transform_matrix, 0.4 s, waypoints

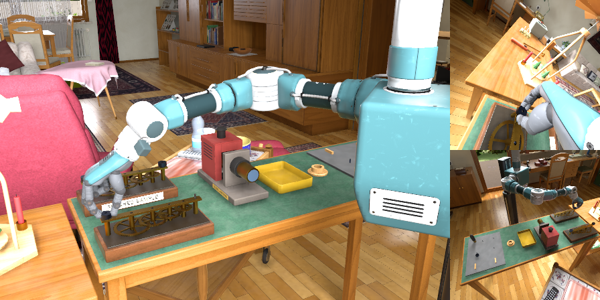R 638 128 93, 0 2 -100, 76 65 1, 16, tips 16 31 124, 18 62 126, 7 60 125, -10 43 56, -22 42 51. Base. Camera 7 810 553, 41 -85 -34, -90 -44 -1
matrix: -0.647 0.763 0.000 0.638 0.763 0.646 0.015 0.128 0.012 0.010 -1.000 0.093; gripper: 0.016; thumb: 0.016 0.031 0.124; index: 0.018 0.062 0.126; middle: 0.007 0.060 0.125; ring: -0.010 0.043 0.056; little: -0.022 0.042 0.051
base: 0.000 0.000 0.000

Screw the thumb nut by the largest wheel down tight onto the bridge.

matrix: -0.563 0.826 -0.004 0.636 0.826 0.563 0.022 0.130 0.020 0.009 -1.000 0.093; gripper: 0.000; thumb: 0.028 0.066 0.108; index: 0.020 0.042 0.118; middle: 0.005 0.040 0.114; ring: -0.010 0.042 0.056; little: -0.021 0.041 0.051
